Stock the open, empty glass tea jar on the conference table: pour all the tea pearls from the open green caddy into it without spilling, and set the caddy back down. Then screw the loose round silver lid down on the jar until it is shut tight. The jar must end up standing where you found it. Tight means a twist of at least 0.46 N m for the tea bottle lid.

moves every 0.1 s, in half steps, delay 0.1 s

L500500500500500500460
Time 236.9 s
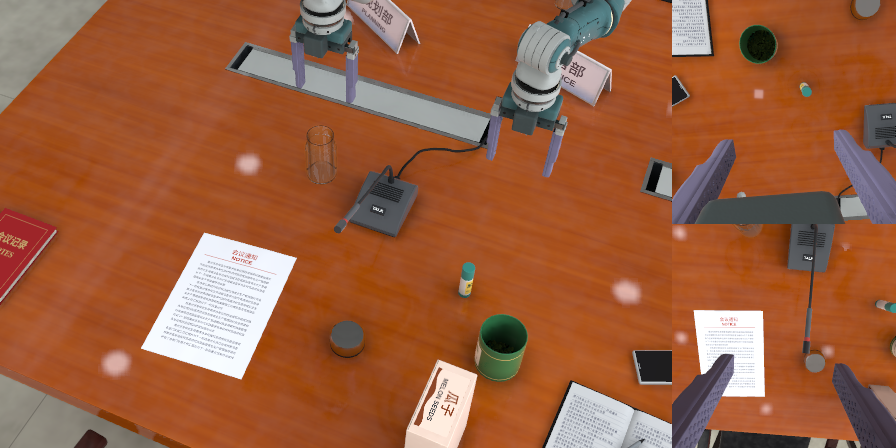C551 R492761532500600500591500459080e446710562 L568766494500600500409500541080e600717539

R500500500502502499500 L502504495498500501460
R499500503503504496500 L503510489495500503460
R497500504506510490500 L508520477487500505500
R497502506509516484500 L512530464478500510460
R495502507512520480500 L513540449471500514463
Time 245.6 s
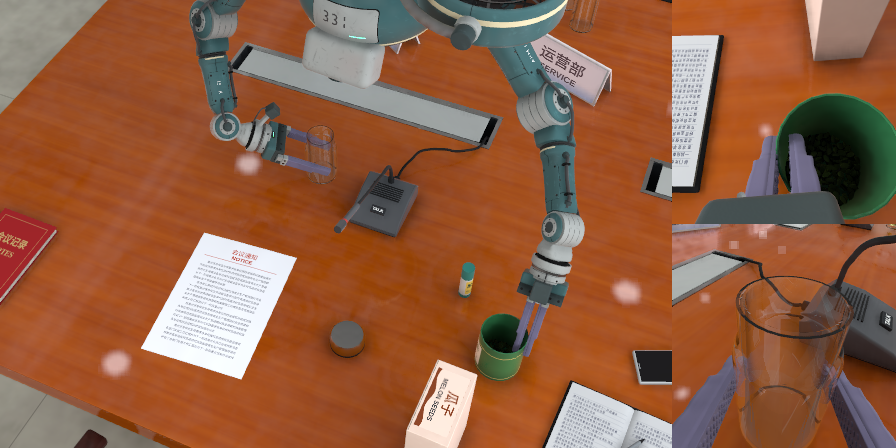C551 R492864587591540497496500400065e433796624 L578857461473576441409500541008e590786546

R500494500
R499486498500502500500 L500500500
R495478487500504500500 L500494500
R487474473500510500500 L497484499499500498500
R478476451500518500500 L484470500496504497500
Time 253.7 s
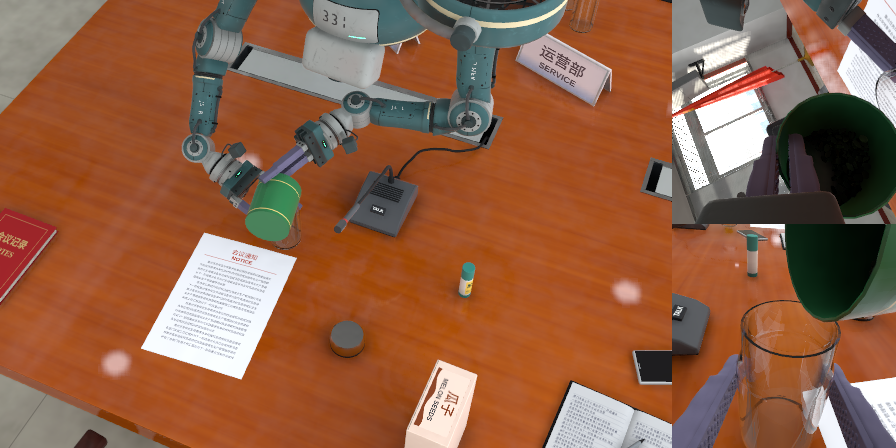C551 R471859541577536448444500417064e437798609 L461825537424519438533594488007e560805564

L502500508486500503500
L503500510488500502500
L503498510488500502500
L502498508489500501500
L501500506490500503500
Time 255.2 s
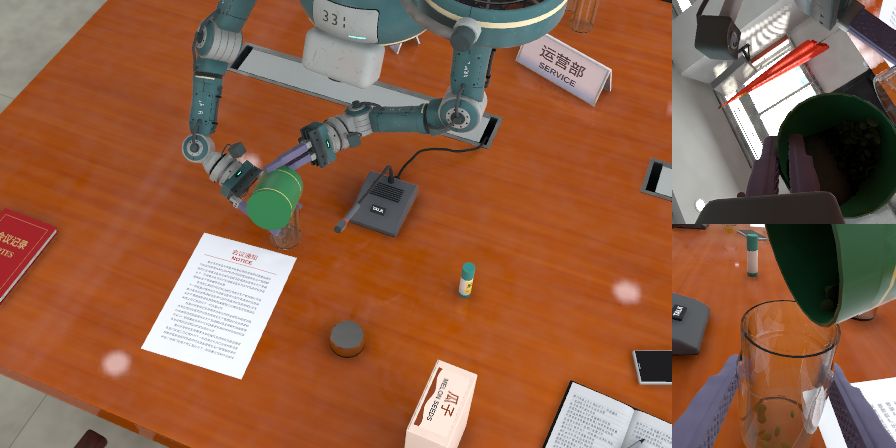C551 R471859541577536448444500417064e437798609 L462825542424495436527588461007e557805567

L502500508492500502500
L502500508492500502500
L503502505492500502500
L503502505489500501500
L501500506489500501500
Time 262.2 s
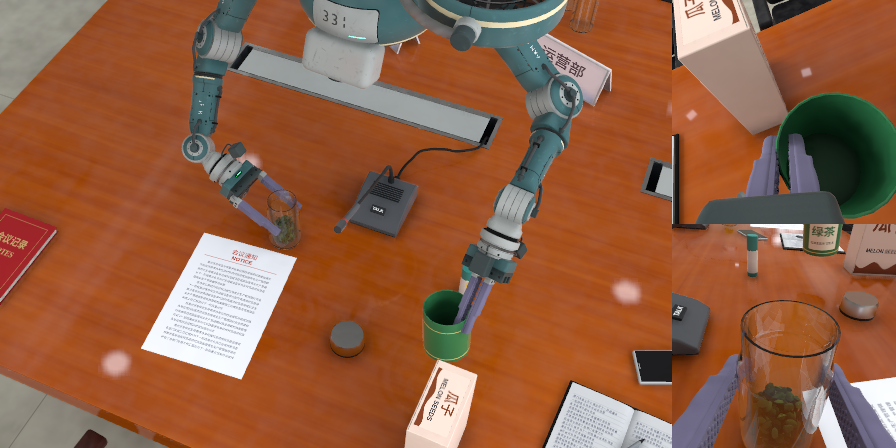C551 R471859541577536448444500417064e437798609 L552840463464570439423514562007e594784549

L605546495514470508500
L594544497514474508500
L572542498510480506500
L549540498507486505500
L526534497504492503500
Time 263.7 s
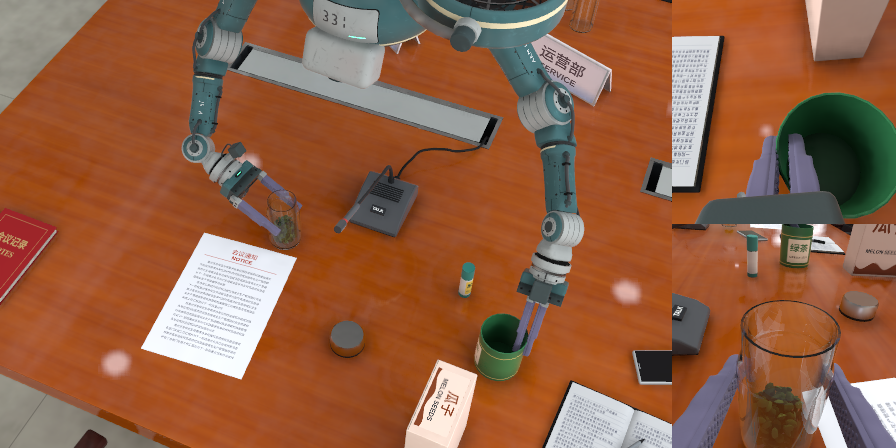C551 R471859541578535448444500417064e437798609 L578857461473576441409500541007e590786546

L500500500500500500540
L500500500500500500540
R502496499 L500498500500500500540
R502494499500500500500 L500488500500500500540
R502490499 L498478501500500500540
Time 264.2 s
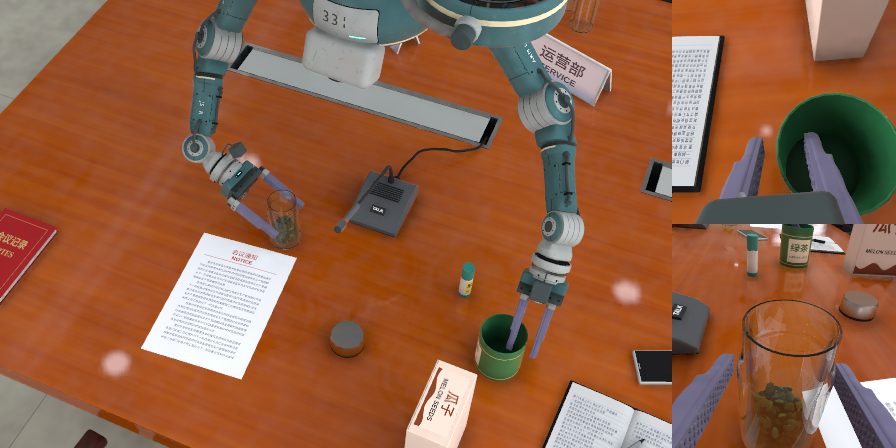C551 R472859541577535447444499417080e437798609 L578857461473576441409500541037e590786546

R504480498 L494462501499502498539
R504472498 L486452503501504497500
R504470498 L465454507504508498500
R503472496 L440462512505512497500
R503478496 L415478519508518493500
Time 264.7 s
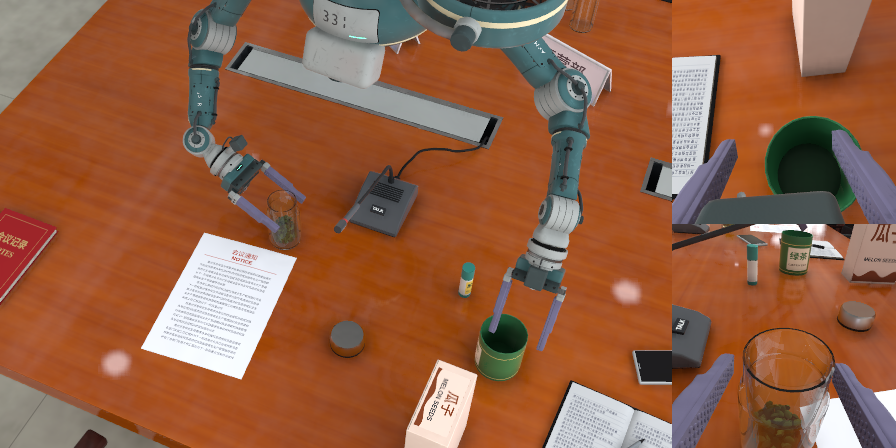C551 R472853540577536448444499417080e434796613 L573846463472577443411501545080e597781548

R502486499 L398492521510522493500
L387500523511524492500
R500498500 L388502524511524492500
L388502524511524492500
L390502523511524492500
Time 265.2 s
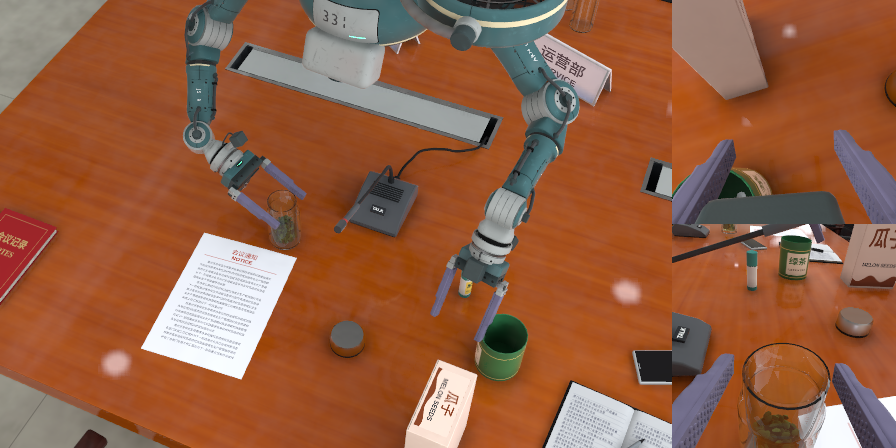C551 R473850540577536448444499417080e432795615 L546845469469584456422503562080e591783544

L388500524511524492500
L388500524510524493500
L390502524510524493500
L393502524511524492500
L401502522510522493500
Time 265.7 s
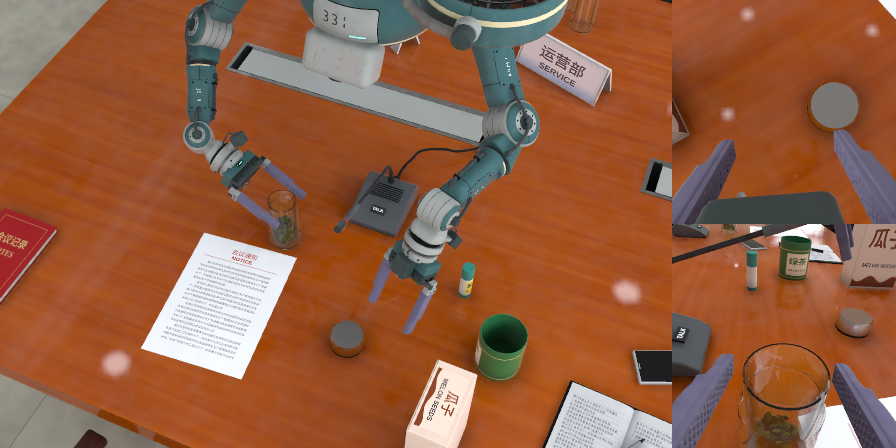C551 R473850540577536447444499417080e432795615 L516845475468590472437502578080e573786535

L417502518508518493500
R500500500 L441502514506512494500
L466500509503508496500
L486500503
hold
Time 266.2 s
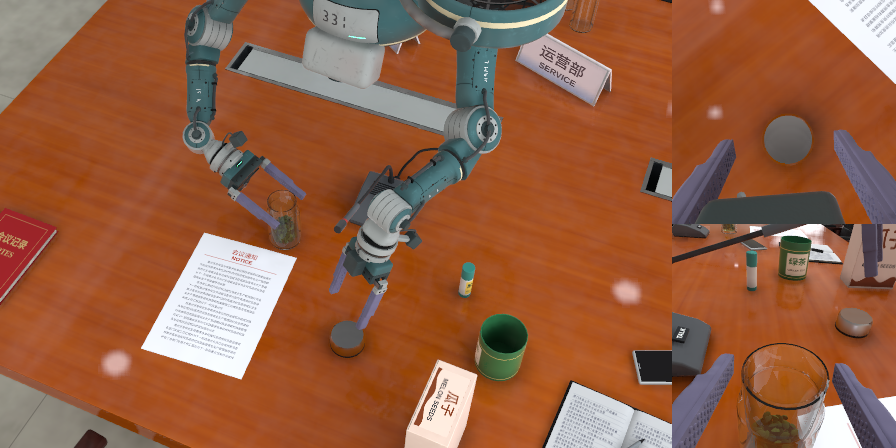C551 R473850540577536448444499417080e432795615 L499845479470593481448501585080e556784531

L500500500
hold
L500502500
R500510500e497508499 L500510500e501508497
R500526500e497526499 L500526500e501526497
R500542500e499540498 L502542499e500540500
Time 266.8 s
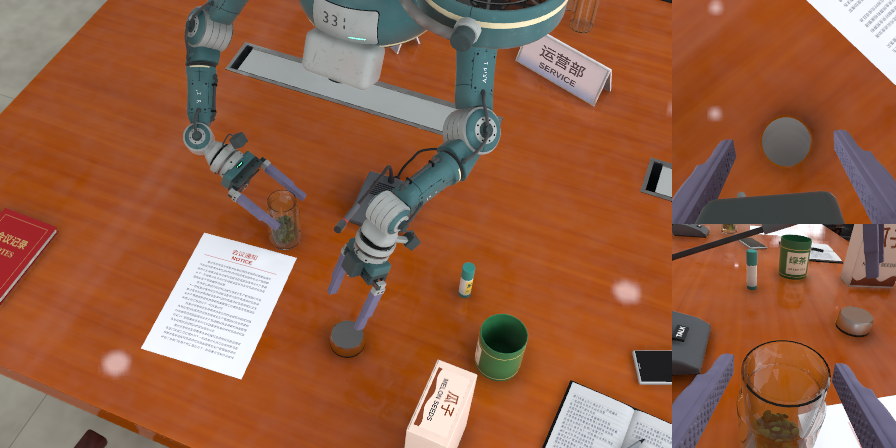C551 R473851540577536448444499417080e432796615 L499846479469593481448500585080e555784530

R500550500e503546496 L500550500e498544501
R500550500e503546496 L500548500e498544501
R500540500e499542503 L500540500e500542500
R500524500e495532507 L500526500e502532499
Re496514505
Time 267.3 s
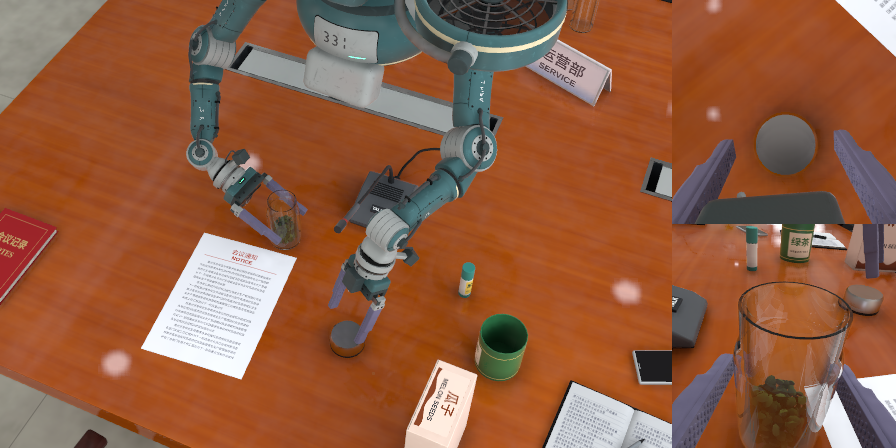C551 R473864540577536448444499417080e432807614 L499859479469593481448500585080e555796531

hold
hold
hold
hold
L500508500
L500518500
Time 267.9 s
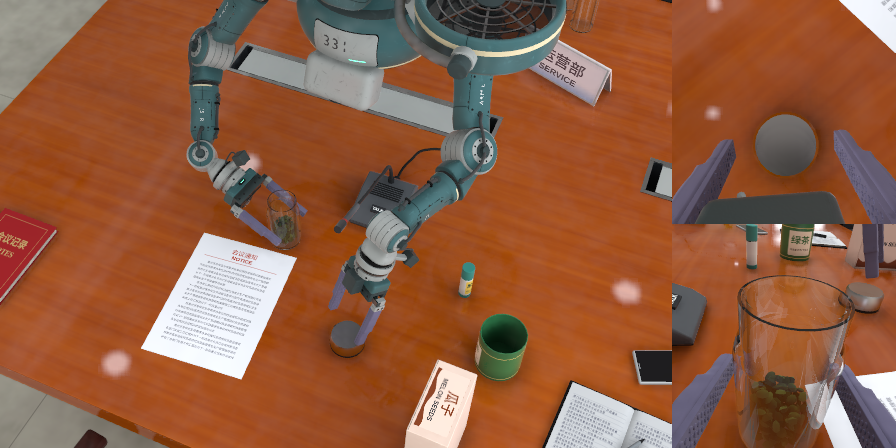C551 R473864540577536448444499417080e432809615 L499859479469593481448501585080e555797530

L500532500
L500542500
L498542501503500501500
L500540500
L500534500
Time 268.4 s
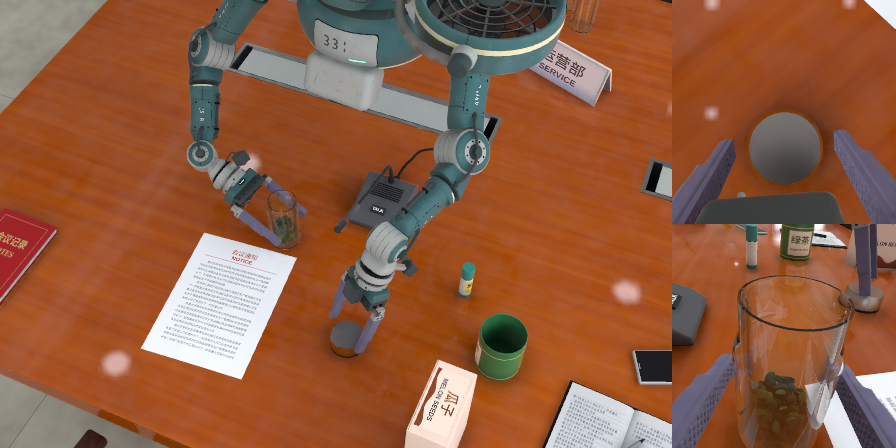C551 R473864540577536448444499417080e432809615 L499868479469593482448500585080e552798531

L498528501
L500518500
L500510500
hold
hold
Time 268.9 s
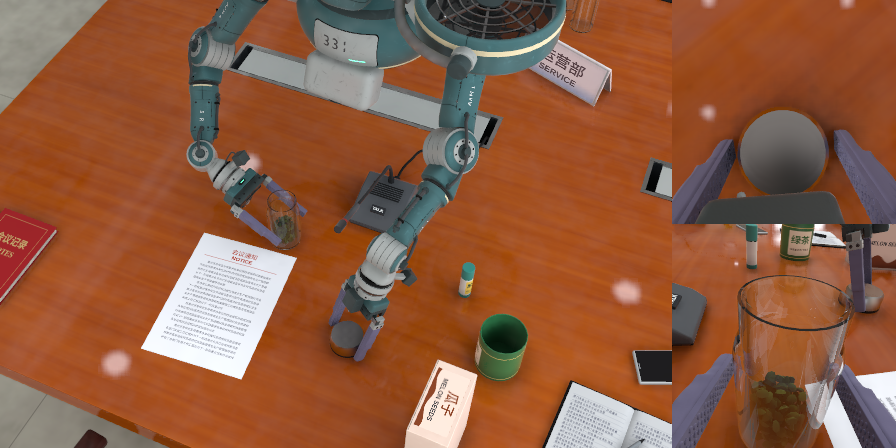C551 R473864540577536448444499417080e432809615 L499874479469593482448499585080e547798532

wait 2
L500500500500500500460
L500500500500500500460
L500500500500500500460
L500500500500500500460
L500500500500500500460
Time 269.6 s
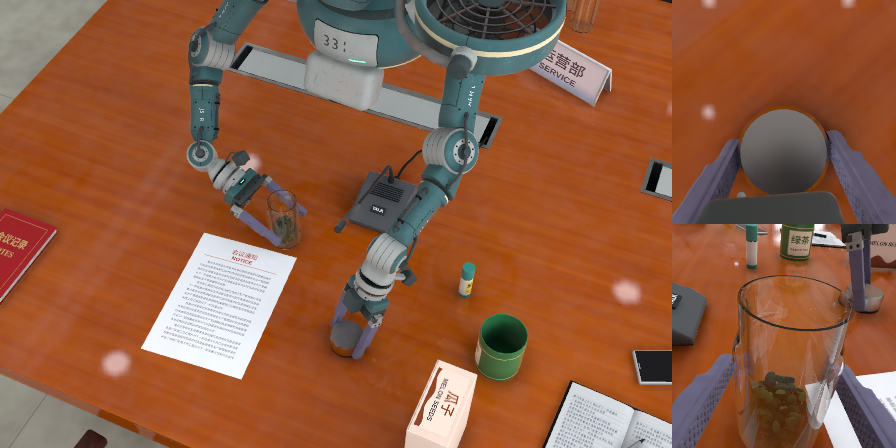C551 R473864540577536448444499417080e432809615 L499874479469593482448499585067e547798532

L500500500500500500490
L500498500500500500490
L500492500500500500490
L500484500
L496470500500504500500
L489454501500510500500
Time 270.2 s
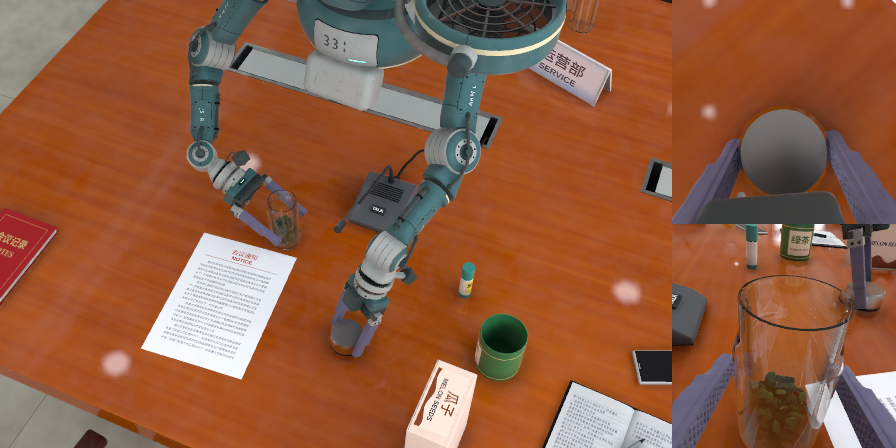C551 R473864540577536448444499417080e432809615 L499873479469593482448499585066e549799532

L478442505500518500500
L468434508500524500500
L458432511500532500500
L455432513500538500500
L452438517501538502500
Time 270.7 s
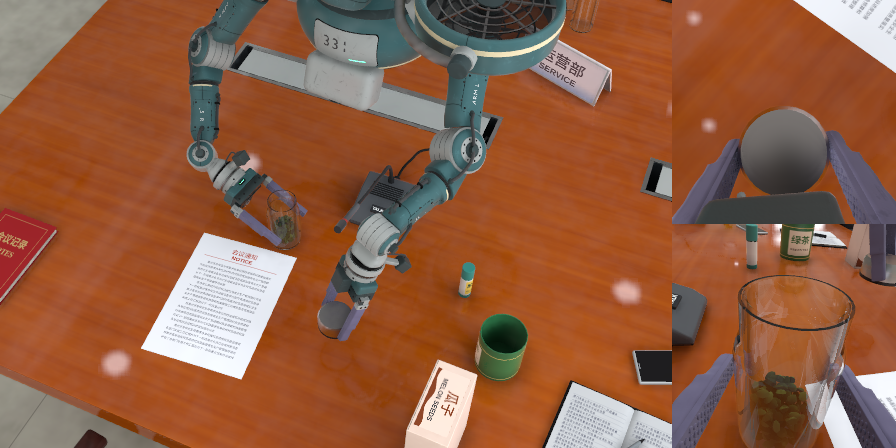C551 R473864540577536448444499417080e432809615 L492857480467593487464500593066e549795529

L452442521501538502500
L454452532500538500500
L457464542500538500500
L457478551500538500500
L456484558500538500500
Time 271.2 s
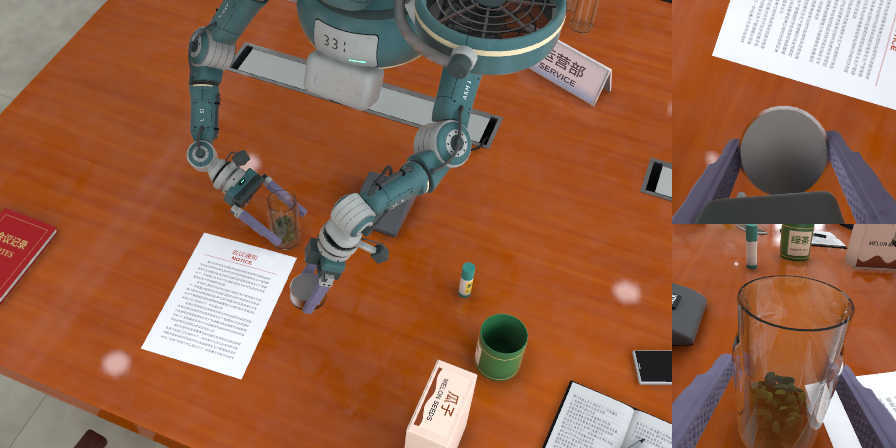C551 R473864540577536448444499417080e432809615 L481844486464593498495500600066e542788526

L457486560500538500500
L457486560501538502500
L459488563501538502500
L461488567500538500500
L463488570500538500500
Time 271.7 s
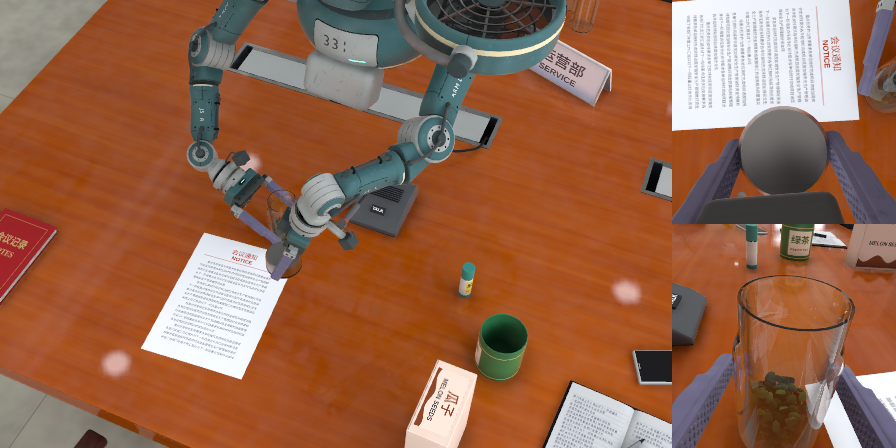C551 R473864540577536448444499417080e432809615 L470840502465593511530500595066e534787528

L465488574500538500500
L465490578500538500500
L468492579500538500500
L471492573501536502500
L476492561501530502500
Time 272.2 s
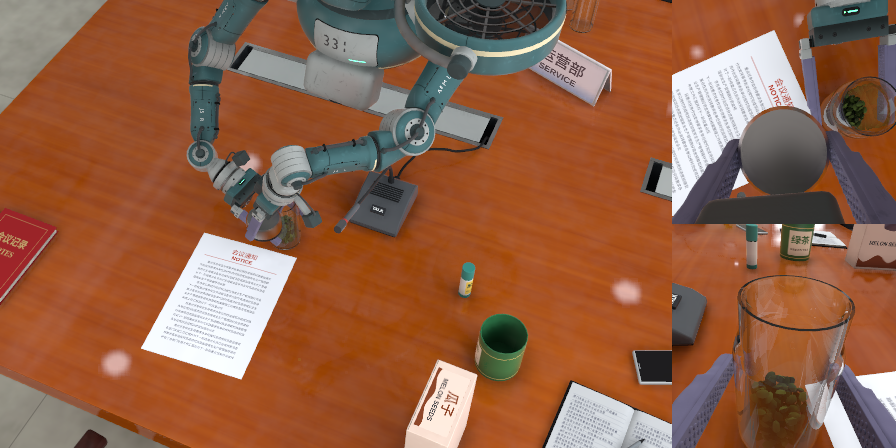C551 R473864540577536448444499417080e432809615 L459837524472593523564501576066e526786533

L483494544500520500500
L488496529502512499500
L495498512502506499500
L499500503
hold
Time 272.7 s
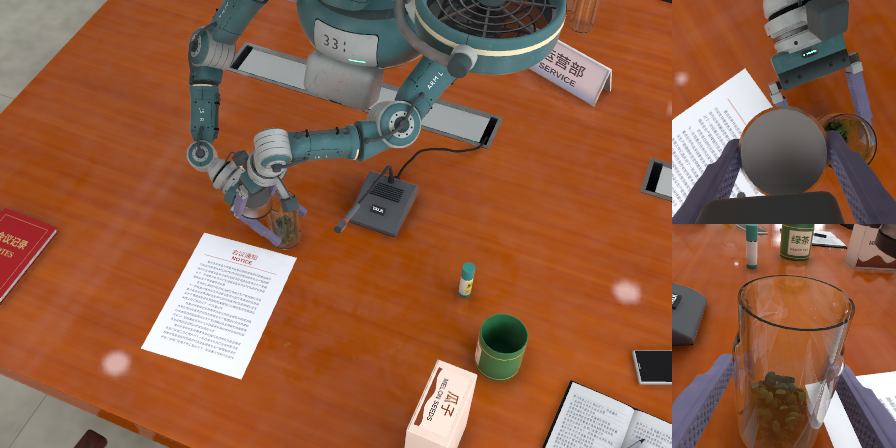C551 R473864540577536448444499417080e432809615 L455836534477593528577500564066e521785536

hold
L516504512496500497500
L530508525493500495500
L544514535491500491500
L549514539489500488500e534528495
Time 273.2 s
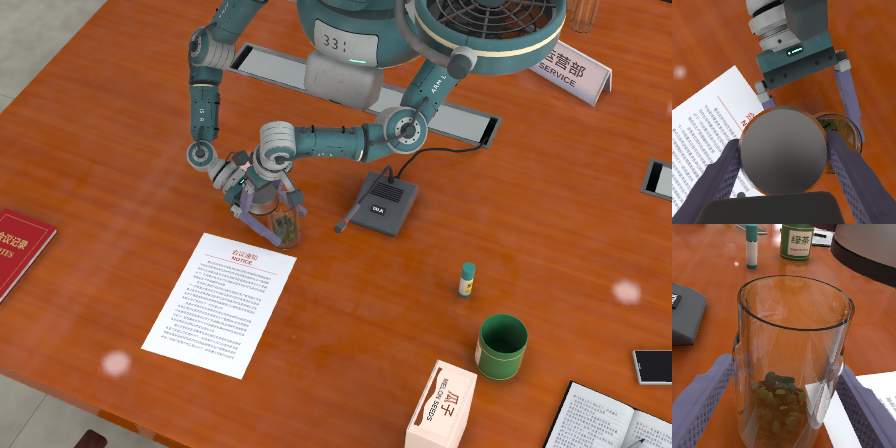C551 R473864540577536448444499417080e432809615 L459837538479595524577501564066e524788536

L541518533489500488500
L526520522493500490500
L510518510496500493500
L504516503
L500512500
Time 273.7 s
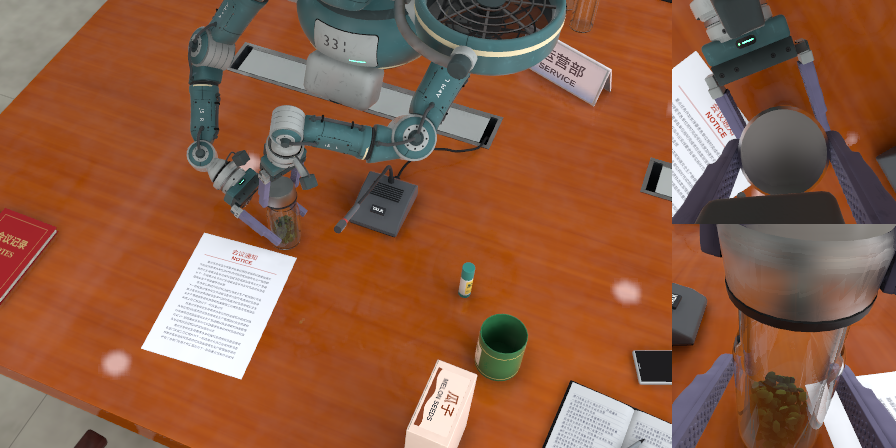C551 R473864540577536448444499417080e432809615 L467842544487598517577499564066e529793536

L501510497498500501500
L503506496
L506504494501500502500
L505504493507500505500
L504504495512500509500
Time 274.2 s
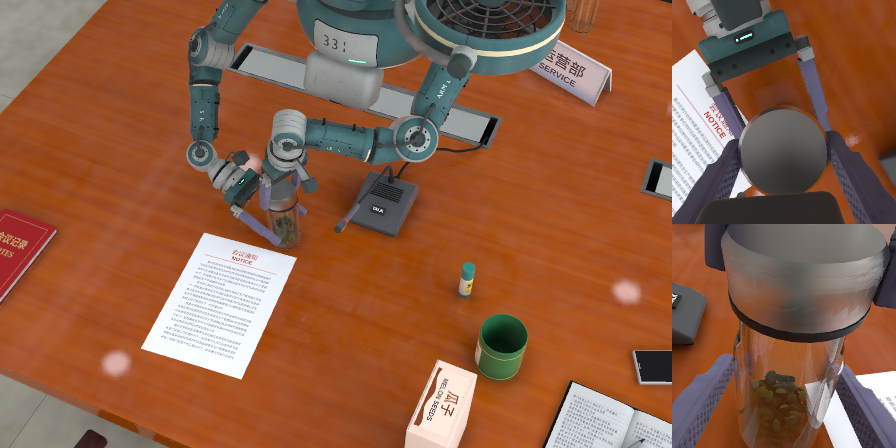C551 R473864540577536448444499417080e432809615 L467843544486597517577500564066e530794536

L503504496513496511500
L501504497511492512500
L499504498507482510500
L499502498503470505500
L499500498500464500500
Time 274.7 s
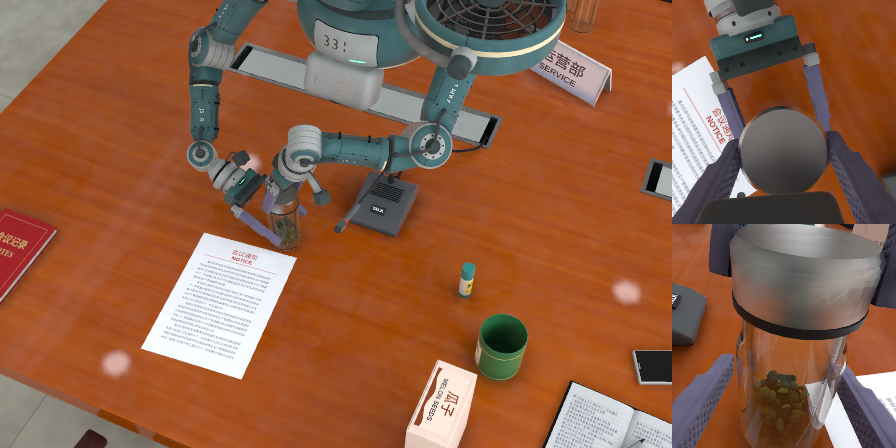C551 R473864540577536448444499417080e432809615 L468844543474593525570500571066e536798535

L499500498502462499500
L499500498502462499500
L499500498500462500500
L500500500500464500500
L499500498500464500500
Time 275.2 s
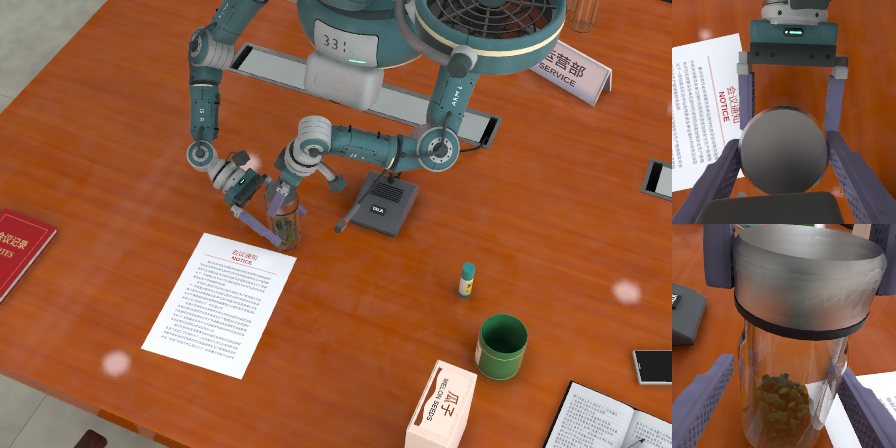C551 R473864540577536448444499417080e432809615 L467844542467593515541500591066e540802538

L499502498500462500500
L499500498500464500500
L500500500
L500500500500498500500
L500502500500510500500
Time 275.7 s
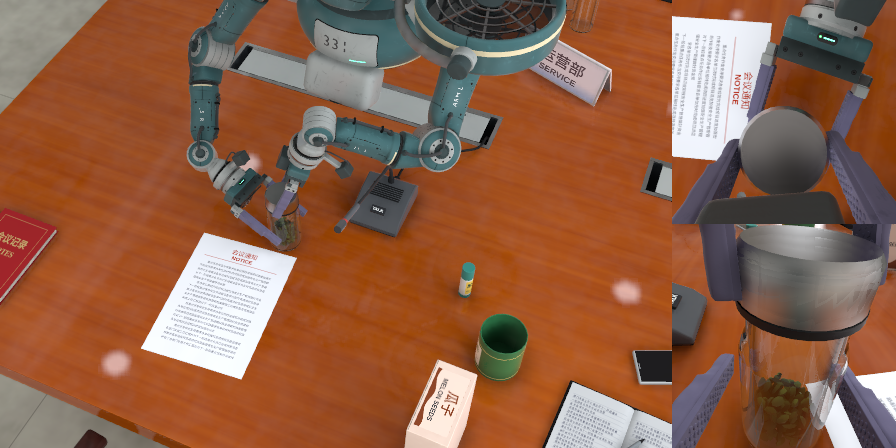C551 R473864540577536448444499417080e432809615 L467844542465593506517500599066e541805541

L500504500500516500500
L500504500500516500500
L500502500500512500500
hold
L500500500
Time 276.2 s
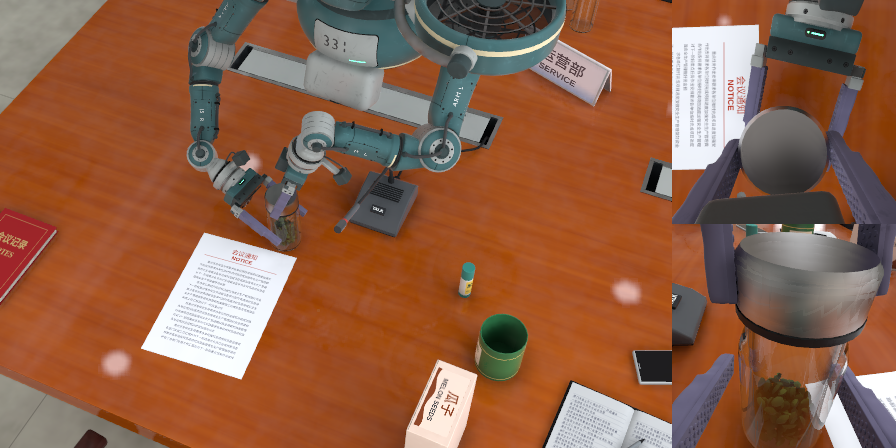C551 R473864540577536448444499417080e432809615 L467845542466593510528500596066e541804540

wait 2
R500500500500500500460 L500504500
R500500500500500500460 L500508500
R500500500500500500460 L500510500
R500500500500500500460 L500510500500502500500
R501502502500500500460 L500508500500510500500
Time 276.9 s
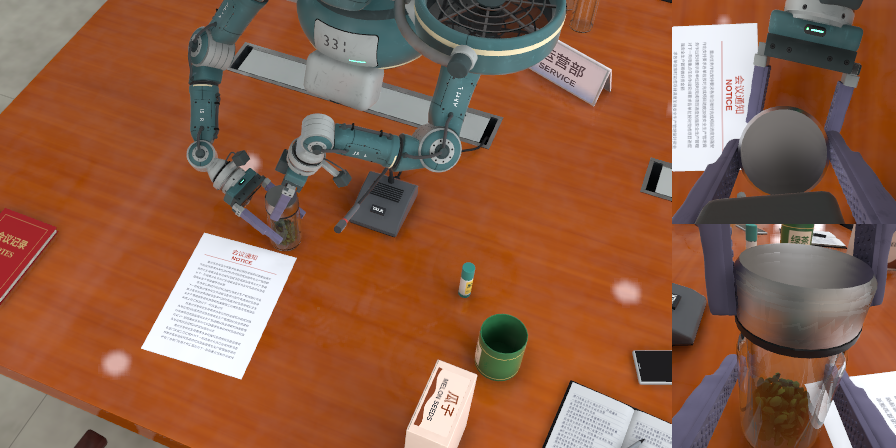C551 R472864540577536447444499417066e432809615 L467847542466594511528499596066e541804540

R504502503500500500490 L499506498498518501500
R503502501500500500490 L500506500498528501500
R503500501500498500490 L500506500498536501500
R502500499 L500506500498540501500
L500506500500542500500
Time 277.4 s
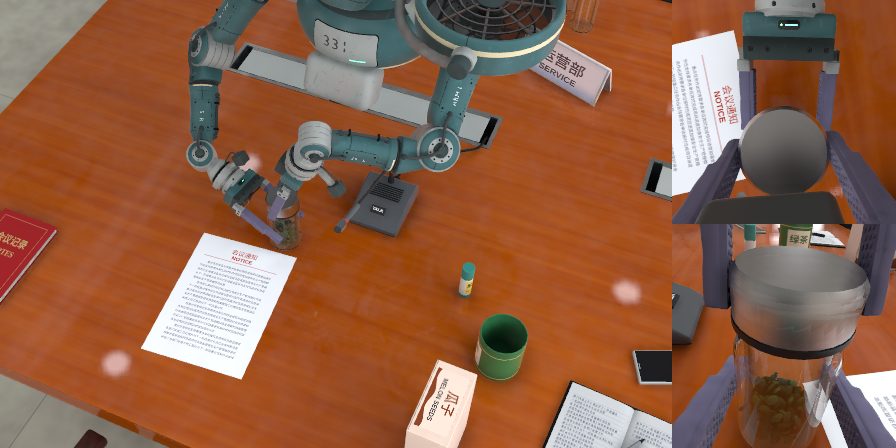C551 R472864539577536447444499417065e432809615 L468847543469593518549499587066e541802538

L500506500500542500500
L501506502498540501500
L501506502498540501500
L501506502500542500500
L501506502500542500500
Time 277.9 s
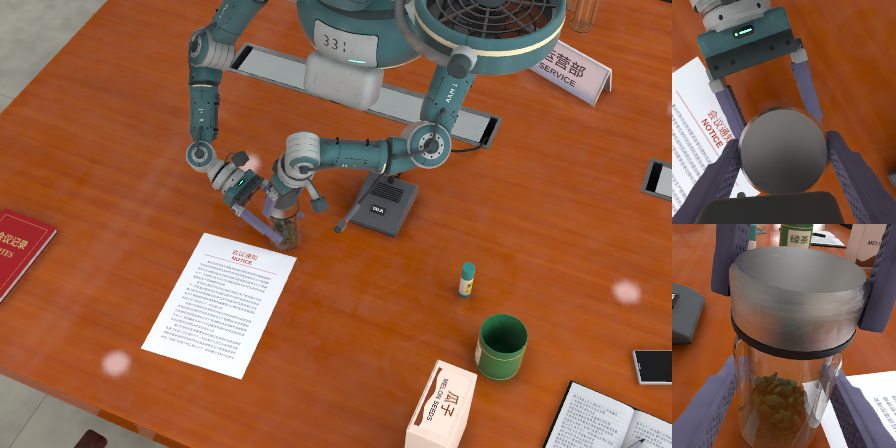C551 R472864539577536447444499417065e432809615 L468847543478593528578499563066e536798535

L501506502500540500500
L501506502500540500500
L501506502500540500500
L503506501500540500500
L503506501501542502500
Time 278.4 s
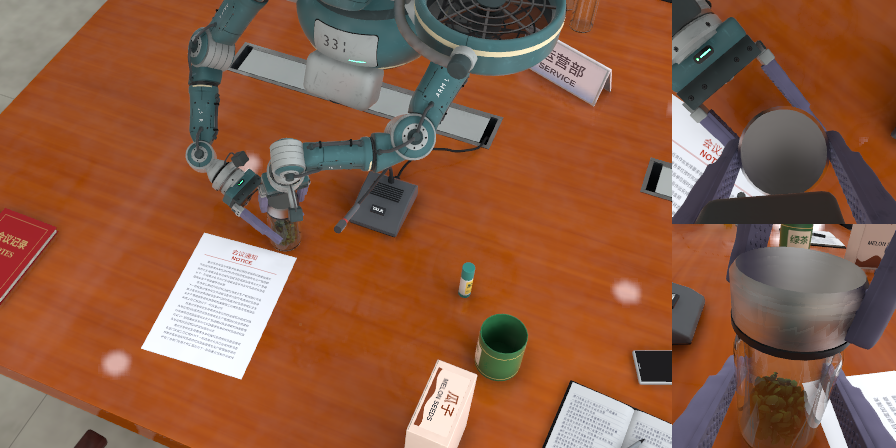C551 R472864539577536447444499417065e432809615 L468847543490593534595499530066e529792535

L503506501500538500500
L501506502500532500500
L501506502501518502500
hold
L501504502500502500500
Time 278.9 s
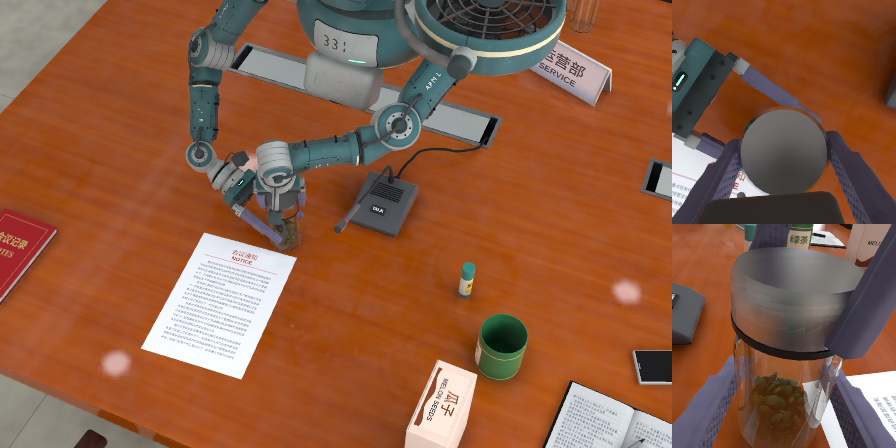C551 R472864539577536447444499417065e432809615 L468847543499593536600499505066e522788537

hold
hold
L501506502500500500514
hold
hold
hold
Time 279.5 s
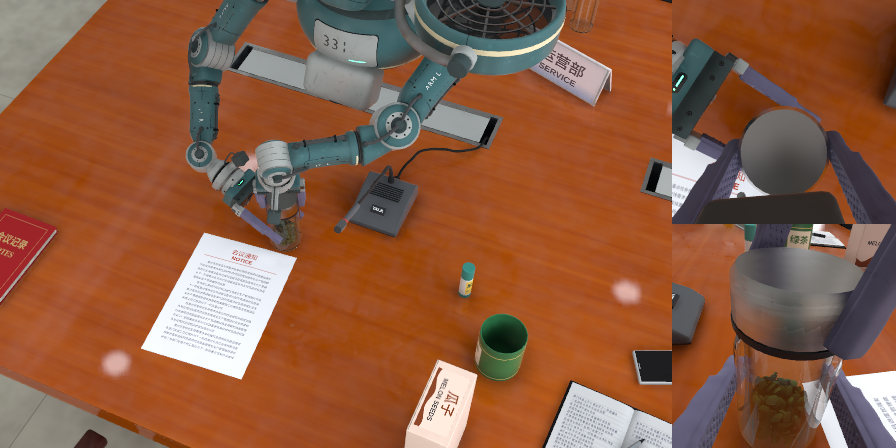C551 R472864539577536447444499417065e432809615 L468848543499593536600499504070e522788537

hold
hold
L500500500498500501500
L499500498487500500500
L500500496475500500500
L500498496468500499500
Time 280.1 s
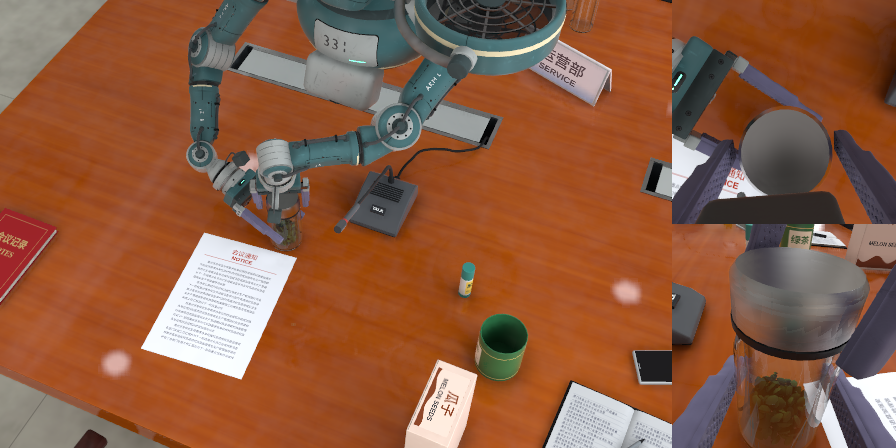C551 R473864539577536448444499417065e432809615 L468848543499594534600500504080e523788537

L500498496465500499500
L501498497466500500500
L499498498470496500500
L499498498483480498500
L499500498495458498500
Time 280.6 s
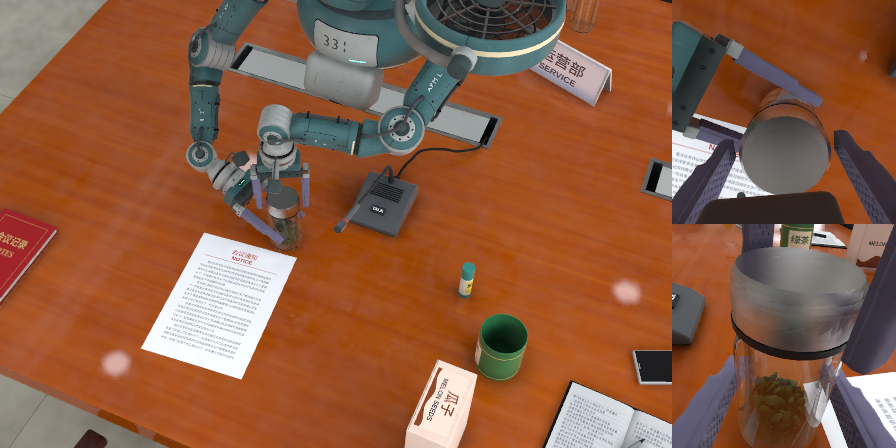C551 R473864539577536448444499417065e432809615 L468848542499600503600501505080e524790537

L502500499500430500500
L500500500500410500500
L500500500500400500500
L500500500500398500500
L500500500500398500500
